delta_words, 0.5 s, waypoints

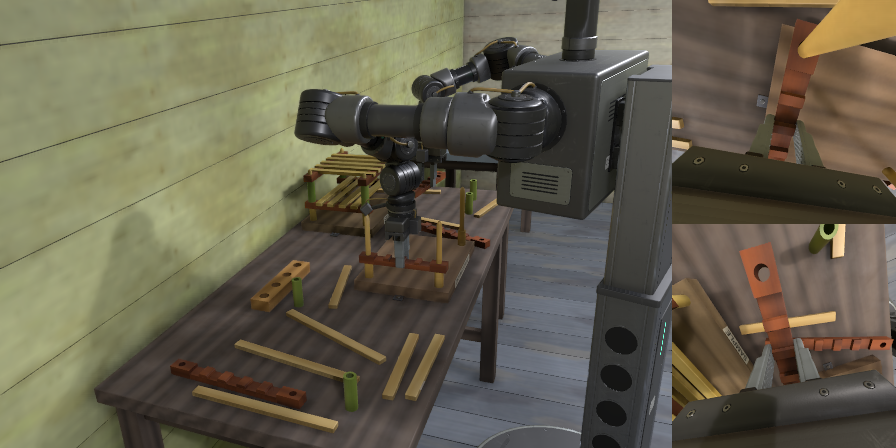R 251 580 1787, 0 100 0, 84 0 -55, 28. L 126 629 1334, 1 100 0, 39 0 92, 28. Base. Camera 715, -2 37 93, 100 6 0

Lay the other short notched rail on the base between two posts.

R left 1 away 1 close 28 L left 1 down 3 tipaway 0 open 16 B500500500
